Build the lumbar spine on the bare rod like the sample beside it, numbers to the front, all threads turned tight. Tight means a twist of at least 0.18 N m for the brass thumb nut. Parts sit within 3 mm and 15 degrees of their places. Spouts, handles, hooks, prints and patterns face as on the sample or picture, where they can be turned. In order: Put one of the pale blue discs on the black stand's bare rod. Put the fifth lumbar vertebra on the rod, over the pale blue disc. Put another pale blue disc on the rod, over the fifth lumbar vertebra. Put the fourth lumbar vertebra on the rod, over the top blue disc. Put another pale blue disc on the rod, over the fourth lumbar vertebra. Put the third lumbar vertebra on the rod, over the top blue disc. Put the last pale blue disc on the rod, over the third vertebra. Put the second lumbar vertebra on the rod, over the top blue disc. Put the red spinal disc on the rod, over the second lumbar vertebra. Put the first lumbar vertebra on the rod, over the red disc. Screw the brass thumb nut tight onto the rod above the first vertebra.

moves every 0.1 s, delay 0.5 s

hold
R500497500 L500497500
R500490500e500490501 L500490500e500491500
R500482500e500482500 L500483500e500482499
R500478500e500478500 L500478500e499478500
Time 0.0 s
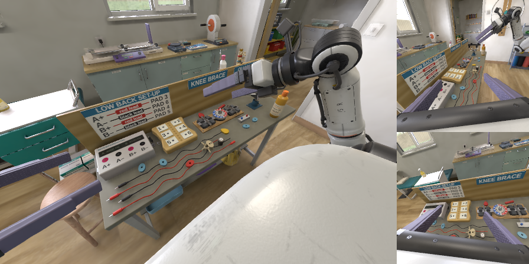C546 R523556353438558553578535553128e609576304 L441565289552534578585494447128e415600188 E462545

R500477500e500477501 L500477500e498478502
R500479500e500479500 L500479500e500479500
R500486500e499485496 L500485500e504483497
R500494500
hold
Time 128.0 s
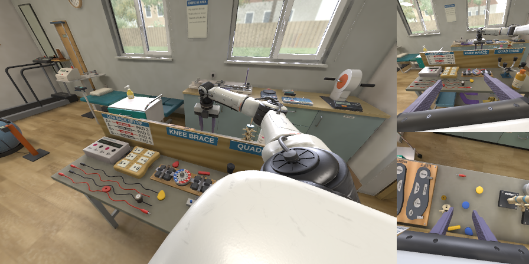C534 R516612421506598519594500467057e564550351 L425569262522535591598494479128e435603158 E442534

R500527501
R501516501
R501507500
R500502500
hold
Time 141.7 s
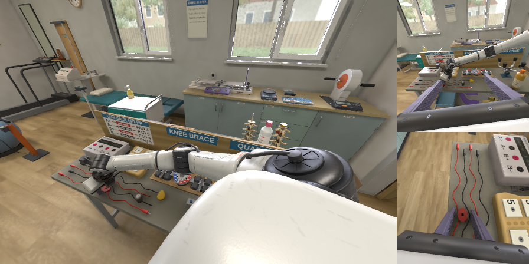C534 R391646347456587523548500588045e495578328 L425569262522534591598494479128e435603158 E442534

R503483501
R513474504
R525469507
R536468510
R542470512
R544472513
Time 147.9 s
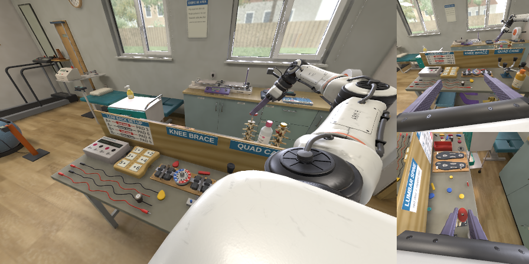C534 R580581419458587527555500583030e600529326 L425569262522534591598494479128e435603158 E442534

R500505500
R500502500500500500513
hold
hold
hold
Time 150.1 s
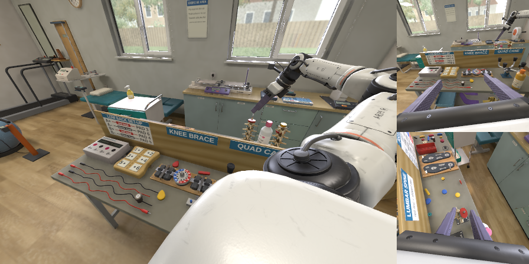C534 R581575415469588536576500565046e605522317 L425569262522534591598494479128e435603159 E442534

R488507494498518500500e492486503
R488509495498519500500
R488510497498519500500
R488512497497518500500
R489514497497518501500
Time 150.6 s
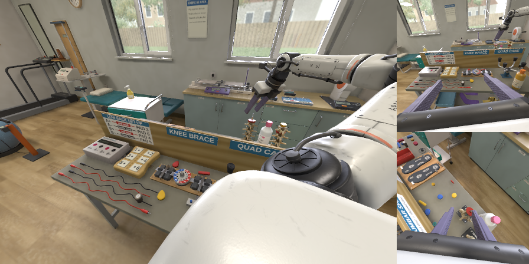C534 R573575412485590541594500534055e604513312 L425569262522535591598494479128e435603158 E442534

R490515498498519501500
R490516499498519500500
R490517499498519500500
R491517500498519501500
R492517499498518501500
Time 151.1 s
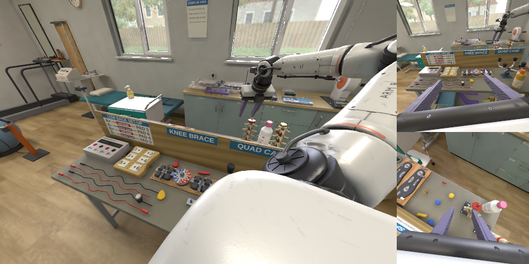C534 R567580409501592539600500499055e598505316 L425569262522535591598494479128e435603158 E442534

R492518499498518501500
R493518500499519502500
R493519500499519502500
R493519499498518501500
R493520499498518501500
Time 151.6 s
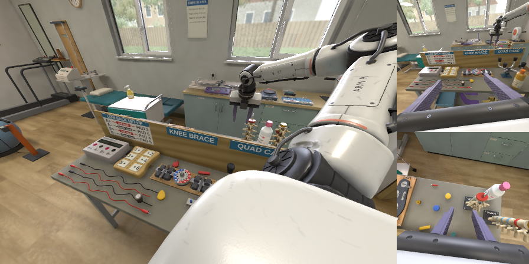C535 R561589409513593533593500463055e590505325 L425569262522535591598494479128e435603158 E442534

R493520500499518502500e493522515
R493519500499518502500
R493519500499518502500
R493520500499519502500
R493520501499519502500
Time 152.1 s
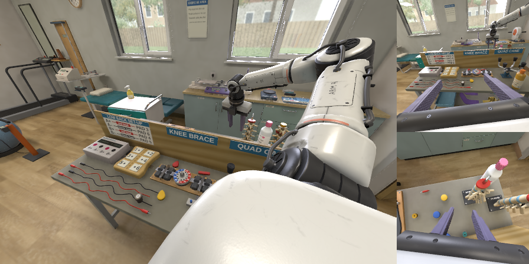C534 R557599408521595523574500433055e584511335 L425569262522535591598494479128e435603158 E442534

R493520501499518502500
R493520501500518502500
R492519501500518501500
R493518501500516501500
R494516501500514502500
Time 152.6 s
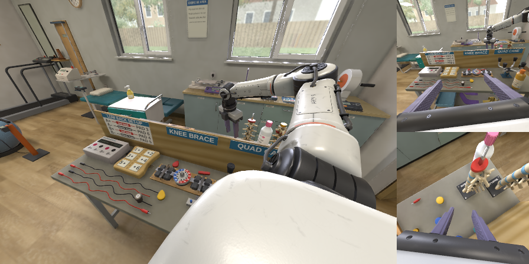C534 R553610408524596512545500411055e580524342 L425569262522534591598494479128e434603159 E442534

R495510500500510501500
R497506500500506500500
R499503500
hold
hold
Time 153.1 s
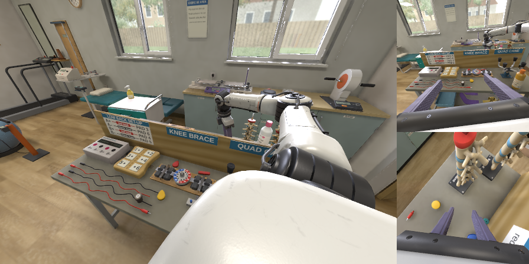C535 R549621408524597503512500401055e577544346 L425569261522535591598494479128e434603158 E442534

hold
hold
B502500500
B508500502
B516500504
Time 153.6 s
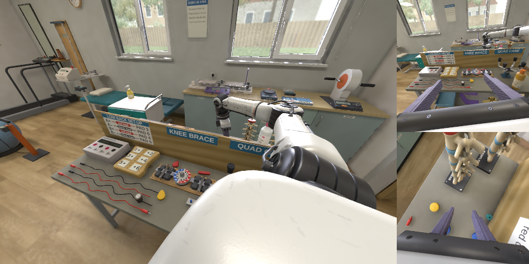C534 R548624408523597500501500400055e575550347 L425569262522535591598494479128e434603158 E442534

R498501501500500500500 B525500506
B533500508
B540500510
R500500500 B546501512
B552501513
B557501514
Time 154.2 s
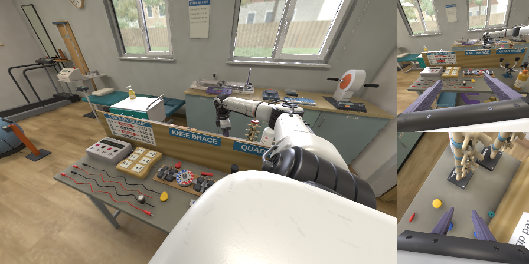C534 R548624409523597500502500400055e576550346 L425569262522534591598494479128e435603158 E442534

B561501515
B564501516
B567501516
B568501517
B568501517
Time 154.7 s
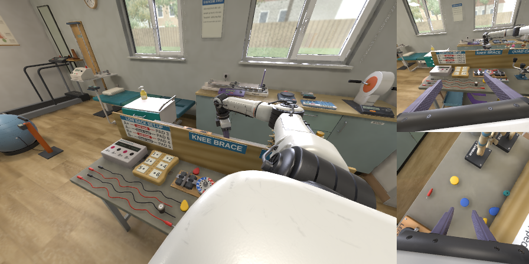C534 R548624409523597500502500400055e578550345 L425569262522534591598494479128e437603157 E442534

B567501517
B566501516
B563501516
B559501515
B554501513
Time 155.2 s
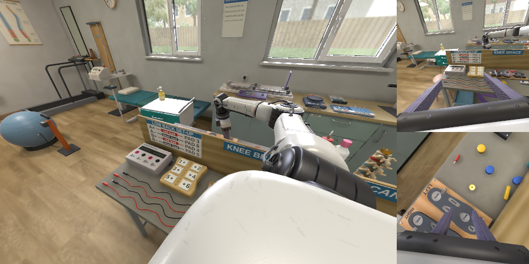C535 R548624408523597500502500400055e579550344 L425569261522535591598494479128e437603157 E442534

B548500512
B542500511
B536500509
B529500507
B520500505
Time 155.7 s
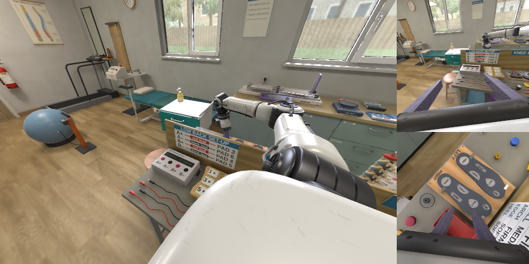C535 R548624408523597500502500400055e578550345 L425569261522535591598494479128e437603157 E442534

B512500503
hold
hold
B500500500
R498498500500503500500
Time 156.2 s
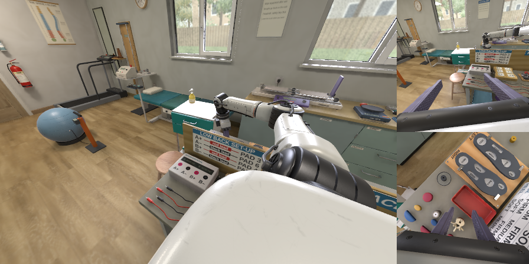C535 R548624408523597500502500400055e576550346 L425569261522535591598494479128e436603158 E442534

R494496500500506501500
R490493500500510502500
R488490501500515502500
R485490501500517502500
R484493500501518502500
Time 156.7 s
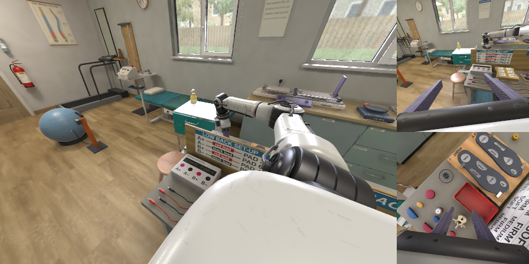C534 R548624409523597500501500400055e575550347 L425569262522534591598494479128e434603159 E442534

R485504499501517501500
R487518498501514501500
R491531498500508501500
R497537499500503501500
R499530500
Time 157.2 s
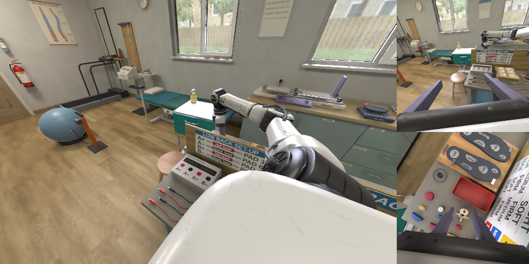C535 R541620409518598495476500403055e569555348 L425569262522535591598494479128e435603158 E442534

R500518500
R500508500
hold
hold
hold
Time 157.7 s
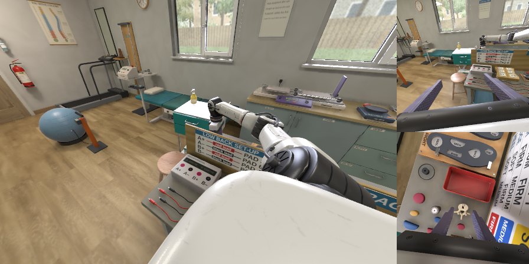C535 R537633408516598493459500409055e564562348 L425569261522535591598494479128e434603158 E442534

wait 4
R504503498
R507508497
R506515497
R503520498
R501517499
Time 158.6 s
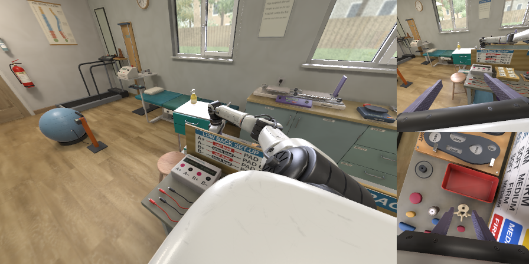C534 R537636408515599493459500409055e564564348 L425569262522534591598494479128e434603158 E442534

R500511500
hold
R500501500
R500500500500500500476
hold
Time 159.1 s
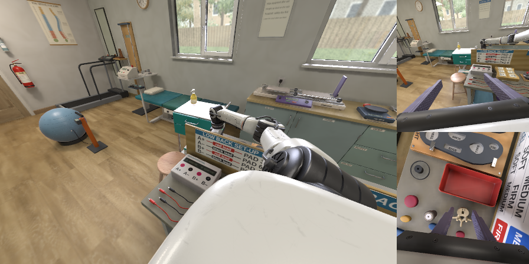C534 R539642407515599493459500409055e565565347 L425569262522534591598494479128e434603159 E442534

hold
hold
hold
hold
hold
hold
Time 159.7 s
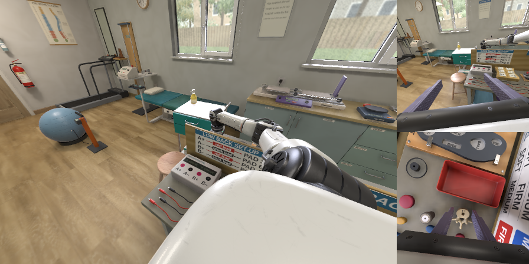C534 R539645407515599493459500409055e564567347 L425569262522534591598494479128e434603158 E442534

R500493500500500500504
R501484500
R507471501500496500500
R514461500500491500500
R521461497500487500500
R526466495500485500500
R528470492499484500500e517418495
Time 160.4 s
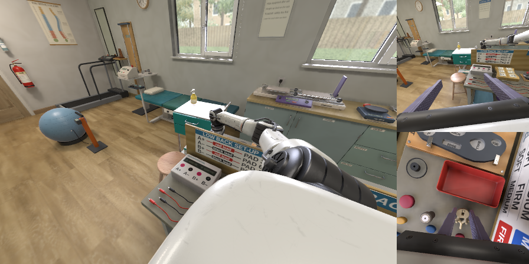C535 R539644407516599493459500409037e565566347 L425569261522535591598494479128e434603158 E442534

R529471490499484500500e508419490
R534471490499484501500
R537472488499483500500
R538473488500482500500
R538473488500482500500
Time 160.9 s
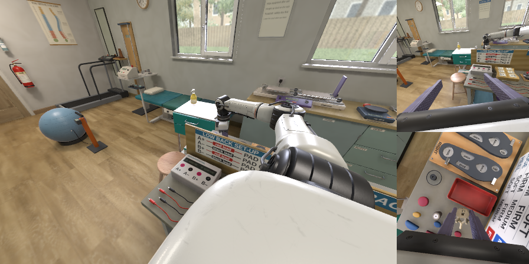C535 R548626406517598497477501403037e577546346 L425569262522534591598494479128e434603158 E442534

R537473488499482500500
R537473488499482500500
R537473488500482499500
R537473488500481499500
R536473487499481500500
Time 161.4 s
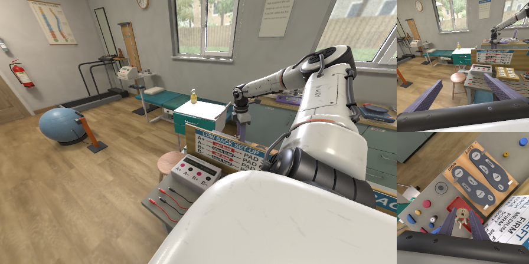C535 R567610400517598503510501401037e582511336 L425569262522534591598494479128e434603159 E442534

R536474487499482500500
R534475489500482499500e517499473
R531477490500484499500
R525481492500487500500
R517488494499492500500
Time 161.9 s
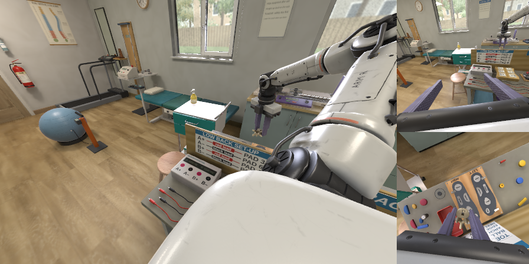C534 R587595393515598508544501410037e592500320 L425569262522534591598494479128e434603159 E442534

R509494497499496499500
R503497500500498499500
R500499500
hold
hold
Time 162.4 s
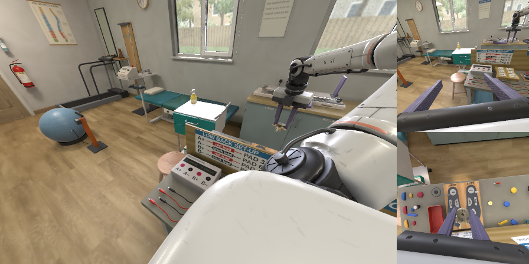C534 R605582387512599513570501428037e600499305 L425569262522534591598494479128e434603159 E442534

B498500500
B493500500
B484500500
B474500499
B465500499
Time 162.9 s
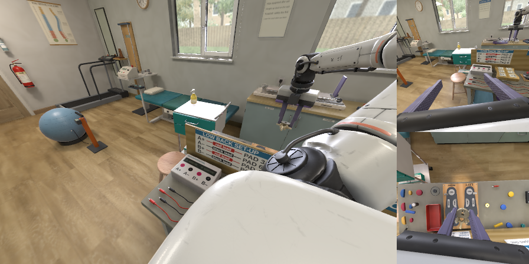C534 R607580386512598513573500431037e601499304 L425569262522534591598494479128e435603159 E442534

B458500499
B451500499
B446500498
B441500498
B437500498
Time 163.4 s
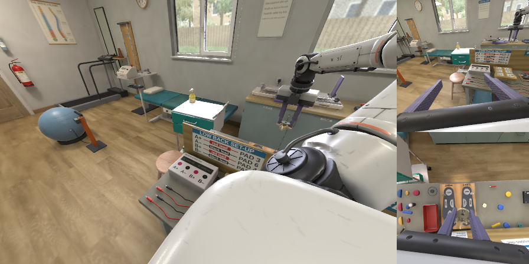C535 R607580386512598512572499431037e601499304 L425569261522535591598494479128e435603158 E442534

B434500498
B433500498
B433500498
B434500499
B437500499
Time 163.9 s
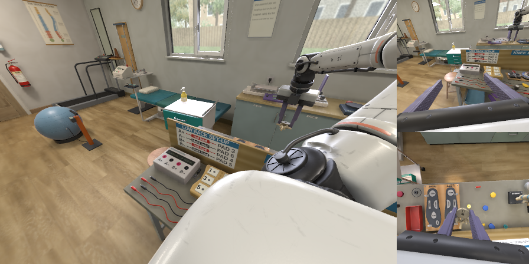C535 R607580386512598512572500431037e601499304 L425569262522534591598494479128e435603158 E442534

B440501498
B445501498
B451500499
B457500499
B464500499
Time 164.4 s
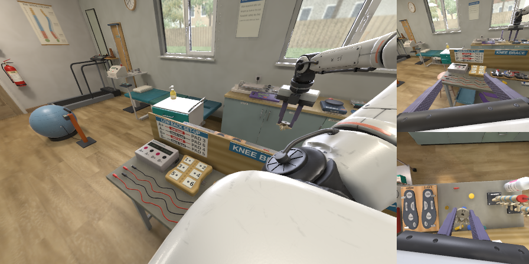C534 R607580386512598513572500431037e600499304 L425569262522534591598494479128e434603159 E442534

B473500499
B482500499
B491500500
hold
hold
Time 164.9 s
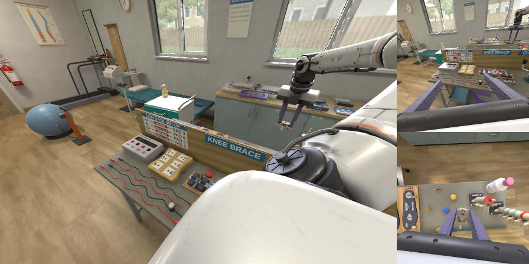C534 R607580386512598513572500431037e600499304 L425569262522534591598494479128e434604159 E442534

hold
hold
hold
R505495498500498500500
R511489496500495500500
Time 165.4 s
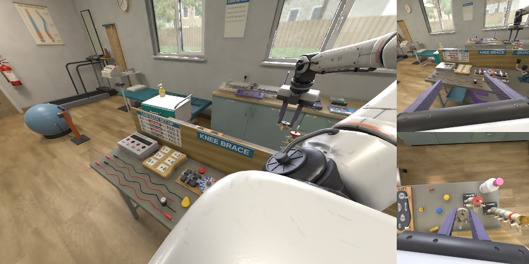C534 R607580386512598513572500431037e600499304 L425569262522534591598494479128e434603159 E442534

R520479492500492500500
R526474490500489500500
R526482489500489500500
R522495491500491500500
R513505496500495500500
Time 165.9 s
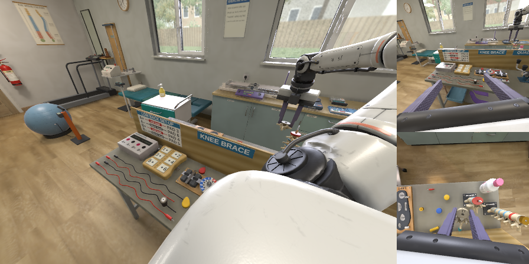C535 R608580386512598513573500432037e601499303 L425569261522535591598494479128e435603158 E442534

R504510499
R500507500
hold
R500500500
hold
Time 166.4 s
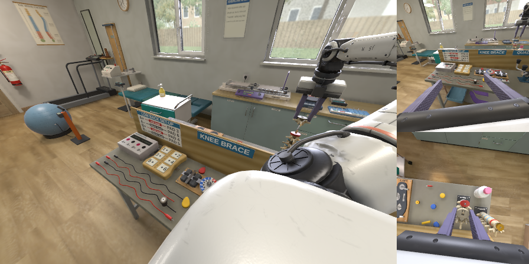C534 R620571381509598515584500446037e604500296 L425569262522534591598494479128e435603159 E442534

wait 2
R502501503
R504502506
R505502508
R505503508500501500500
R504504506
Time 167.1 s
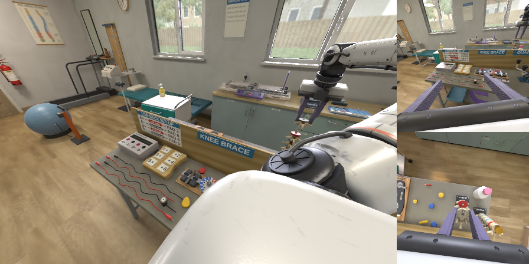C535 R622573380509598515585500447037e605501296 L425569262522534591598494479128e435603159 E442534

R503505505
R502506503
R501507501
R500509500
R500511499
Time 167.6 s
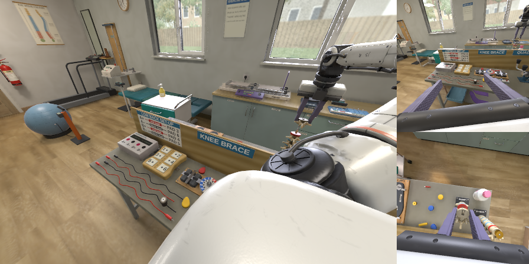C535 R624575384509599515585500447037e605503300 L425569262522534591598494479128e435603159 E442534

R500512500
R500513500
R500514500
R500514500
R501512500
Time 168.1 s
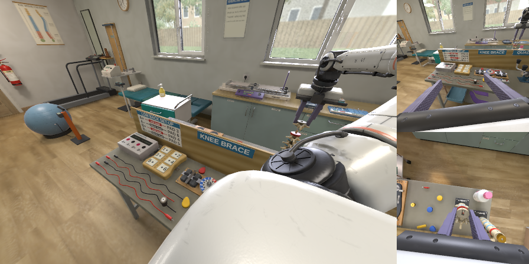C534 R624579385509598515585500447037e605505301 L425569262522534591598494479128e435603159 E442534

R501508500
R501504500
R501502500500500500513
hold
hold
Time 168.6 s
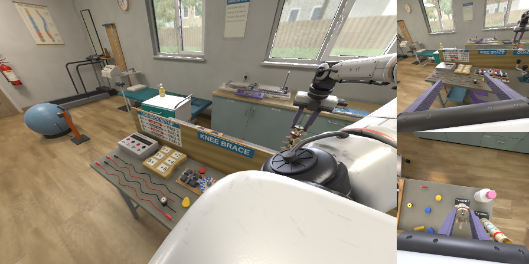C534 R624587385509598515585501447037e606507302 L425569262522534591598494479128e435603159 E442534

hold
R500500500
hold
hold
hold
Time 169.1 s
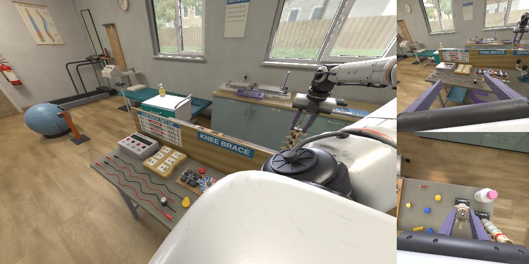C534 R624588385509599515585501447037e607508302 L425569262522534591598494479128e435603159 E442534

hold
hold
hold
R499500500
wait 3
R500493499
R499485499e500497497
R495473499500499500500e498493497
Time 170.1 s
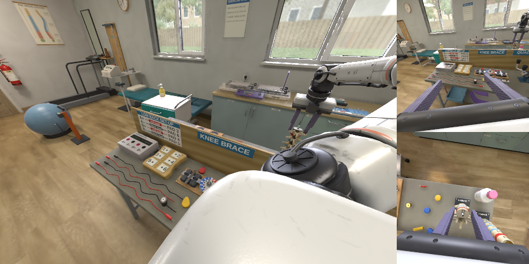C534 R624588385509599515585500447050e606508302 L425569262522534591598494479128e435603159 E442534

R488466501499497500500e494489499
R474476506498494501500
R461493513498491501492
R455508518497490501500
R455517520497491502500
R457523520498491502500
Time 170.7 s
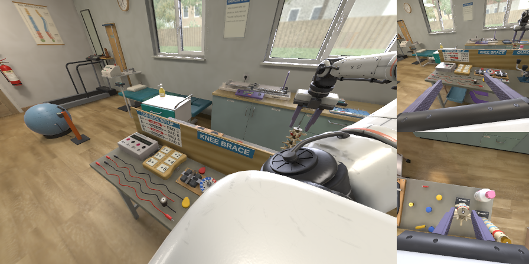C534 R623582385509599515585500447050e606506301 L425569262522535591598494479128e435603158 E442534

R459525519498491501500
R459527519498491501500
R459527520498491501500
R460527519498491501500e488521529
R461528519498492501500e487525529
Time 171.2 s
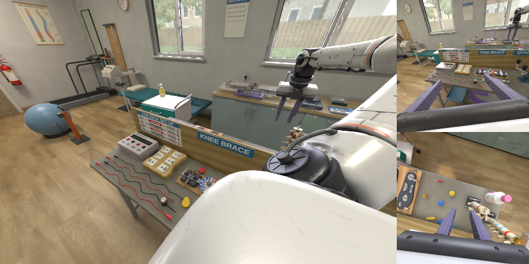C535 R603579392505599511592500461042e601504310 L425569262522535591598494479128e435603159 E442534

R461528519498492501500
R461529519498491500500
R462530518498491500500
R463531518499492500500
R464532518499493500500
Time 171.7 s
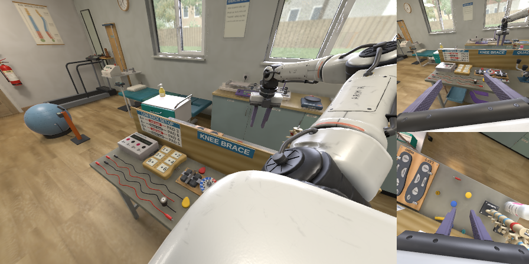C535 R580593403502600507597500478042e595512326 L425569262522535591598494479128e435603159 E442534

R466535517499493501500
R473540514499494500500
R480544510499496500500
R489543505500498500500
R497538502
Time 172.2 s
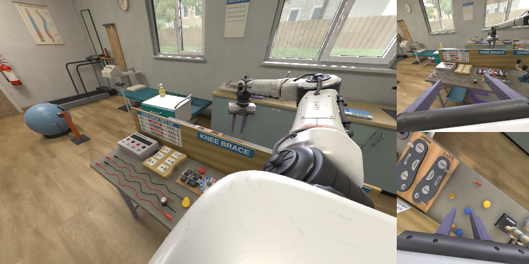C535 R559610413500600502600500494042e583530342 L425569261522535591598494479128e435603158 E442534

R501527501
R501516501
R500507500
hold
R500500500
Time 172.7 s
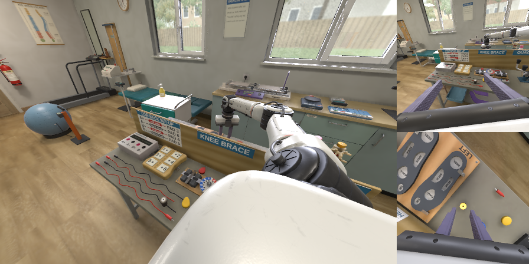C535 R546633419500600499600500503042e568553349 L425569261522535591598494479128e435603158 E442534

hold
hold
R500506501
R500512502
R500513501
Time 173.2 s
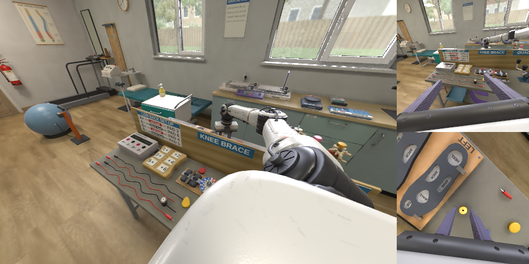C534 R546641419500600500600500503042e566557349 L425569262522534591598494479128e435603159 E442534

R500511500
R501506500
R500502501
hold
hold
hold
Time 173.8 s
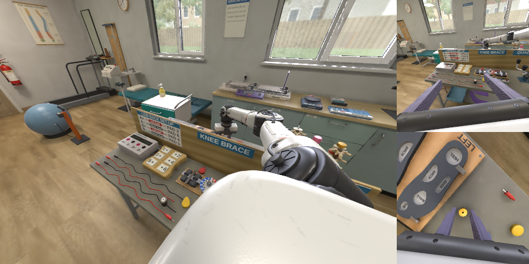C535 R546645420500600500600500503042e564559349 L425569261522535591598494479128e435603158 E442534

R500500500500500500475
hold
hold
hold
hold
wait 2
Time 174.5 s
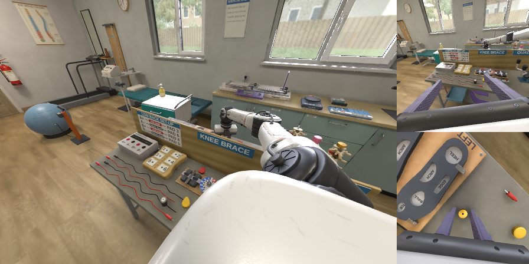C534 R546647420500600500600500503042e563560349 L425569262522534591598494479128e435603158 E442534

hold
R500493499500500500504
R502484499
R510471496500498500500
R518462492500497500500
R527459488500496501500
R531460484499494501500
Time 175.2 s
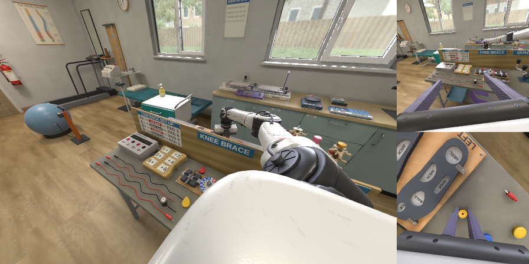C534 R546647420500600500600500503025e563560349 L425569262522534591598494479128e435603158 E442534

R534461483499494500500
R535462483499494500500e518451483
R536463482499494500500e517459480
R537465482499494500500e515465479
R537465482499493500500e515471478
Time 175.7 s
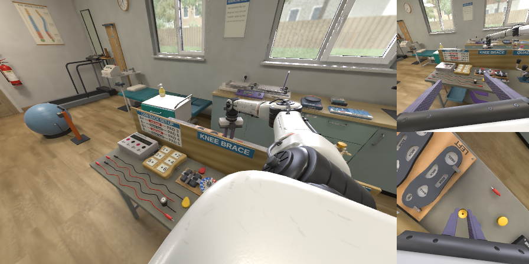C535 R553631417500600501600500507025e576545347 L425569262522534591598494479128e435603158 E442534

R537465483499493500500
R537466482500494500500
R537466482500494500500
R538466482499494499500
R538466483499494499500
